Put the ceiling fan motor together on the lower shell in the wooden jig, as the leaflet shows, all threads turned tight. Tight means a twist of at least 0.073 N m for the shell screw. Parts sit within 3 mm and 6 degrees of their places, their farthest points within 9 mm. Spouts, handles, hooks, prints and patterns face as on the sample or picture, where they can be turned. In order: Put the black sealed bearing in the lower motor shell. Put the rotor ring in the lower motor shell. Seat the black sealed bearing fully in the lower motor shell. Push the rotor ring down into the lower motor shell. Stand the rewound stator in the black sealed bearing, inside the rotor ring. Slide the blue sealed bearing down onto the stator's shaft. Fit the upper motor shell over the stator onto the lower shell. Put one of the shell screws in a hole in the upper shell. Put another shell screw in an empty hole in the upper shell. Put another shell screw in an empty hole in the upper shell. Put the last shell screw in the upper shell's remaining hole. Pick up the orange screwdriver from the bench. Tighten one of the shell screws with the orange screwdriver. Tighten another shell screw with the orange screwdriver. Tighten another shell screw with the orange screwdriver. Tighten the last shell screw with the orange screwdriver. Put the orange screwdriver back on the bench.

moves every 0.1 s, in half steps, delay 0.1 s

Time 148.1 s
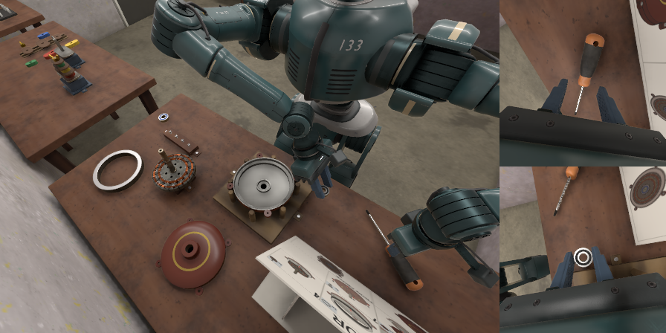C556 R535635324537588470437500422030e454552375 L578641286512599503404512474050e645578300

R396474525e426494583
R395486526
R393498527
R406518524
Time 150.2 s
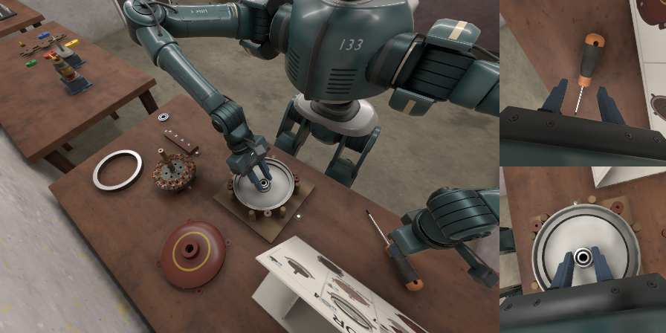C556 R501643333537588470437500422030e434561397 L578641286512599503404512474050e645578300

R500508500
R500508500
R500506500
hold
hold
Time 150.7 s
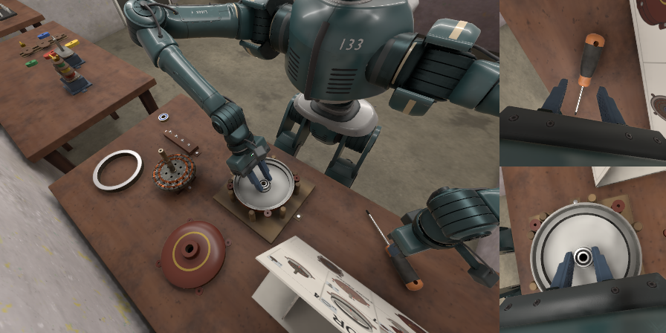C556 R501643332537588470437500422030e434561397 L578641286512599503404512474050e645578300

R498506501500502500510
R498506501500502500508
R500506500
hold
R502498499
R503492497
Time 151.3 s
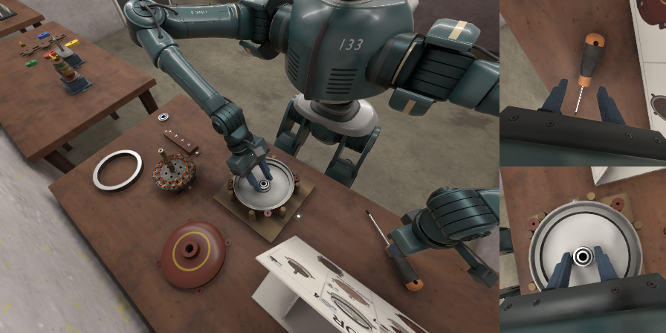C556 R501644333536588470436500423038e434562397 L578641286512599503404512474050e645578300

R505484496
R505482496
R503486497
hold
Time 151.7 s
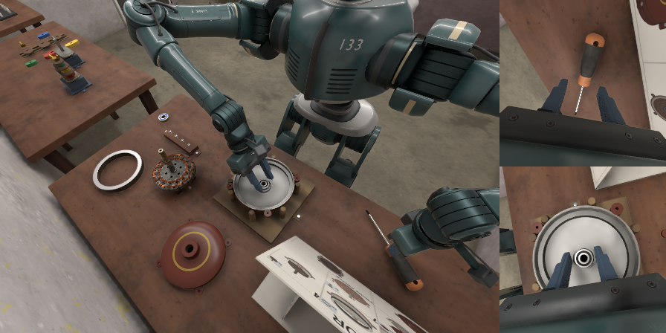C556 R502641332536588470436500423038e434560397 L578641286512599503404512474050e645578300

hold
hold
R500500500500500500480
hold
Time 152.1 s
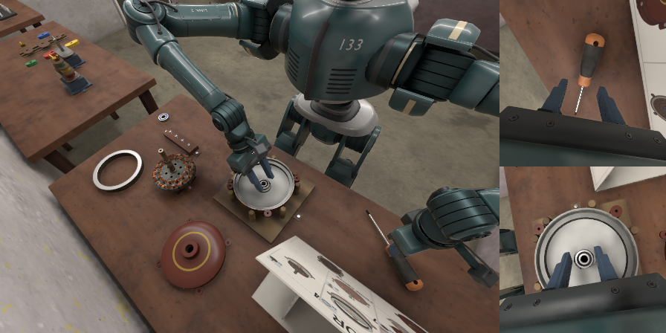C556 R502641332536588470436500423034e434560397 L578641286512599503404512474050e645578300

hold
hold
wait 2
R500502500
R498506501
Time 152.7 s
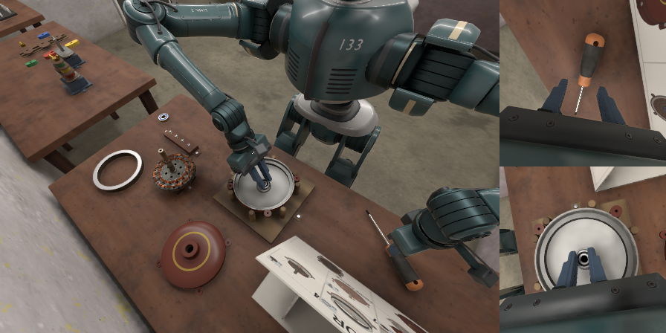C556 R502641332536588470437500423018e434560397 L578641286512599503404512474050e645578300

R498510501
R500512500
R502514499
R502518499
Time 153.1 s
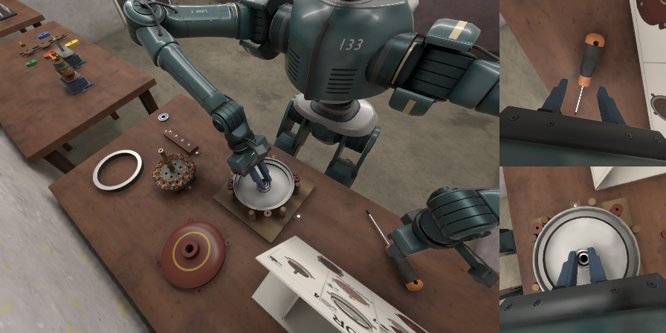C556 R502642332537588469436500423018e434561396 L578641286512599503404512474050e645577300

R502524499
R503530497
R503534497
R503534497
